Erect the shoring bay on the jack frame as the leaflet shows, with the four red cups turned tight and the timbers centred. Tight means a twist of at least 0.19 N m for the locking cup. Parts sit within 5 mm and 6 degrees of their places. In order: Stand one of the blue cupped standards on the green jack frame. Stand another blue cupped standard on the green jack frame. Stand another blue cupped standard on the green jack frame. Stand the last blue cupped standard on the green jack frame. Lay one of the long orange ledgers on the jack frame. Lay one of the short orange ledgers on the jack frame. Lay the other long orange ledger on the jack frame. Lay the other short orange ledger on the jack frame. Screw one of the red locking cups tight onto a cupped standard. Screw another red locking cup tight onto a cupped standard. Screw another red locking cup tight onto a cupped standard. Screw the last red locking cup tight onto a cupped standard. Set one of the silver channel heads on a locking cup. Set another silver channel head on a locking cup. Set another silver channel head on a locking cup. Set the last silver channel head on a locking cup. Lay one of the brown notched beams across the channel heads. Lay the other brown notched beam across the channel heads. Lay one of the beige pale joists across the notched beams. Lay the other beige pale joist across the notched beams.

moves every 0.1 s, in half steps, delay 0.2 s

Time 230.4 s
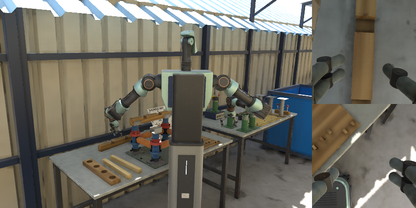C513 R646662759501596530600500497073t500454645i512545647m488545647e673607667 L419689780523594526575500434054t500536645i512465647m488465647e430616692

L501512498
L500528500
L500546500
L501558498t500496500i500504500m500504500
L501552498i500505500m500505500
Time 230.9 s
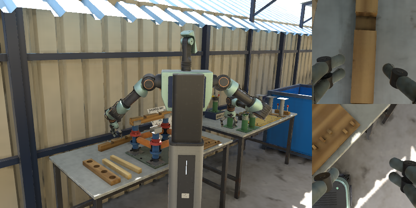C513 R646662759501596530600500497073t500454645i512545647m488545647e673607667 L419694780523594526575500434054t500536645i512465647m488465647e432618693

L501536498t500495500i500505500m500505500
L501518498499500502500t500496500i500505500m500505500
Lt500496500i500505500m500505500
Lt500496500i500505500m500505500
Lt500496500i500505500m500505500
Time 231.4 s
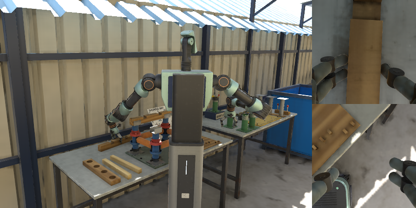C513 R646662759501596530600500497073t500454645i512545647m488545647e673607667 L419704780523594526575500434044t500531645i512470647m488470647e437621698

Lt500496500i500501500m500502500
Lt500501500
Lt500490497i500509497m500509497
Lt500479492i500518494m500518494
L501496498t500470487i500524491m500524491
L501478498t500472488i500523492m500523492
L502456499
L508426500502500501500
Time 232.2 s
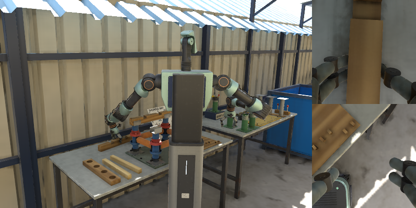C513 R646662759501596530600500497073t500454645i512545647m488545647e673607667 L419704780523594525575500434034t500526644i512475646m488475646e437621698

L518402501503502503500
L532382503505504505500
L545376504505506505500
L551374504507508506500
L553370504507508506500
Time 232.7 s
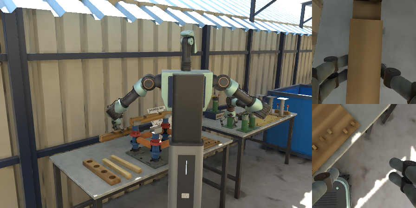C513 R646662759501596530600500497073t500454645i512545647m488545647e673607667 L424681781520594527574504433034t500526644i512475646m488475646e428615688

L553370504507506506500
L555372505507506506500
L555376505507508504500
L556374507507508504500
L550388506507506506500
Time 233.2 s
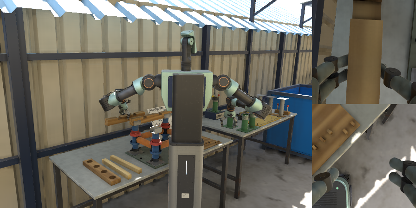C513 R646662759501596530600500497073t500454645i512545647m488545647e673607667 L438648783516594532569513429034t500526644i512475646m488475646e417600685

L545402504507506506500
L533428501
L523448500502502501500
L513470499502502501500
hold
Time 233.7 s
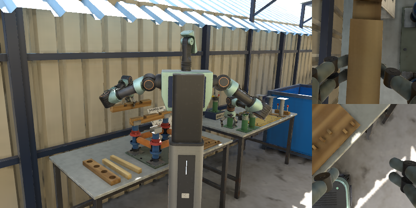C513 R646662759501596530600500497073t500454645i512545647m488545647e673607667 L449623784513593536565519426034t500526644i512475646m488475646e416595692

hold
hold
B499498500
B494494500
L501494496 B488487500
B482479500
